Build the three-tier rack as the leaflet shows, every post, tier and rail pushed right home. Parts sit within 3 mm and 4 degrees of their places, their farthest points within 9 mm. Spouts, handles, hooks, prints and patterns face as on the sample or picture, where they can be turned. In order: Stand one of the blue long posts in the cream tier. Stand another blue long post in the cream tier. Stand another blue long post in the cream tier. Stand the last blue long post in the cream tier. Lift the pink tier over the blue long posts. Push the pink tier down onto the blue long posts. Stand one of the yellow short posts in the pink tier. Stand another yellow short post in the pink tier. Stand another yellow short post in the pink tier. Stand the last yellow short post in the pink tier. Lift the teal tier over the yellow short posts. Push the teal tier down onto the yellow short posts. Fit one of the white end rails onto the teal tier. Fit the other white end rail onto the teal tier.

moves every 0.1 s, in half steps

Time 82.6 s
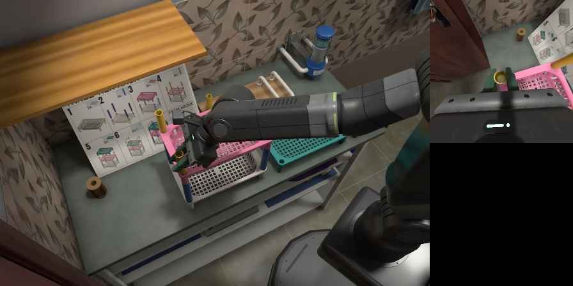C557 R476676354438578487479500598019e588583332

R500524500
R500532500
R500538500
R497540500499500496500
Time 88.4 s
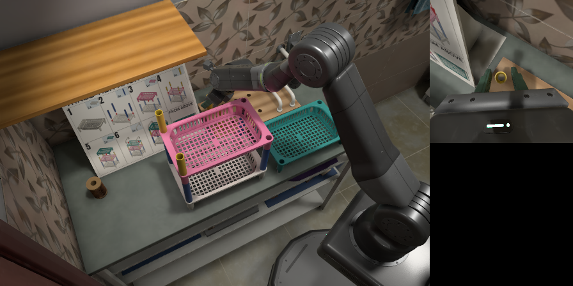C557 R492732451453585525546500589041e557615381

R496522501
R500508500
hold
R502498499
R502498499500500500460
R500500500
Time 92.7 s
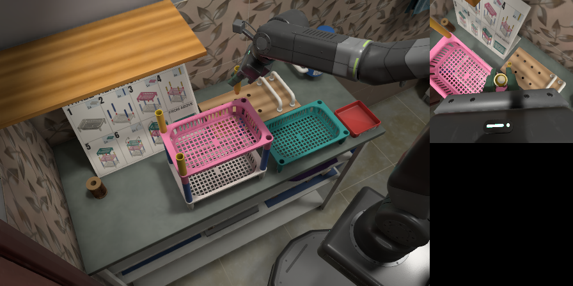C557 R515669417450585518533499594019e598581341

R536520491
R524520495
R510518497
R503520498
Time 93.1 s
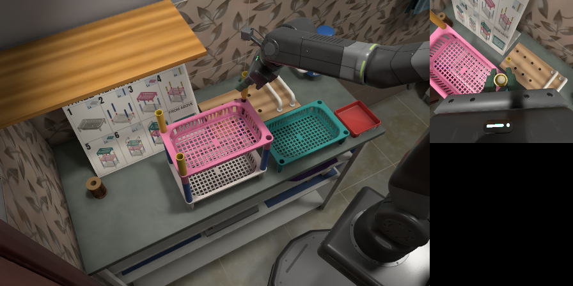C557 R519673416450585518533499594019e600581340

R502522499
R499524498
R499524498499500498500
R499524498
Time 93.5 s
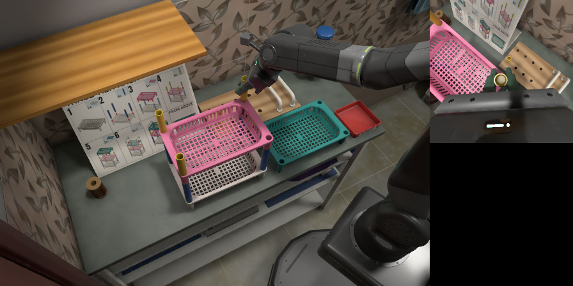C557 R519677416450585519533499594019e598581342

R499532498
R499536498
R499534498
R499528498497500500500
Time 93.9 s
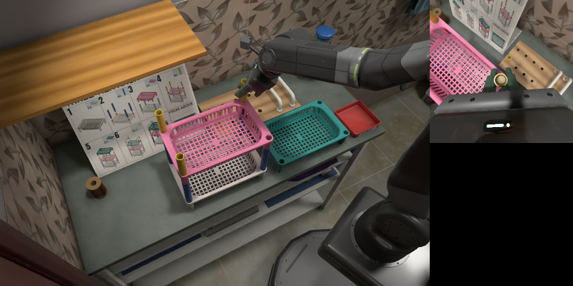C557 R519680416450585518533499594019e597582343

hold
hold
R500514497499500498517
R503504498500500500522
R503502498
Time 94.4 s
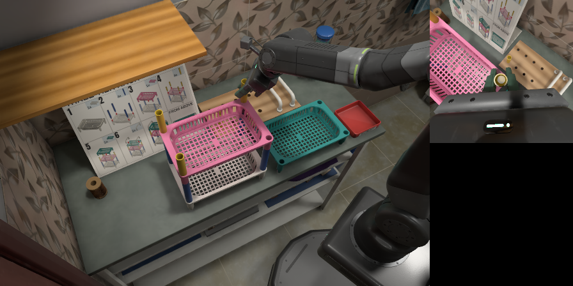C557 R519680416450585518533499594019e597582342

hold
hold
R500498500
hold
R502496499
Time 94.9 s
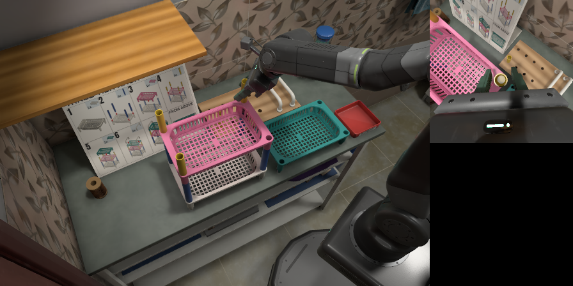C557 R519680416450585518533499594041e597582343

R503488498
R506476498
R508462497500498500500
R506456495500496500500
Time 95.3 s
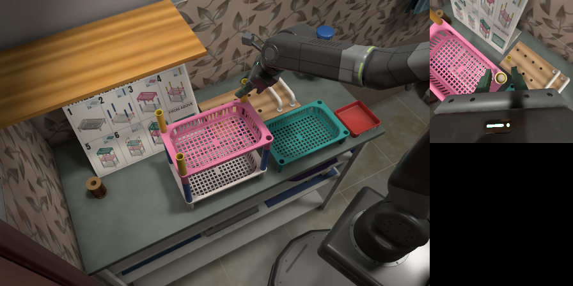C557 R520675416450585518533499594041e600581341

R494460502500490500500
R480472510501482502500
R465488520501476502500
R460498529500470503500
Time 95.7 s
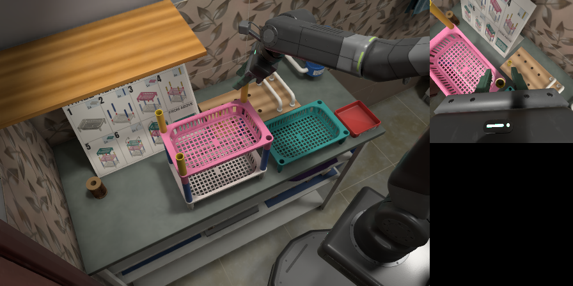C557 R516669418448584512521499598041e598582343

R461514541500466503500
R470526554501466504500
R483544562498468504500
R494558564498470504500
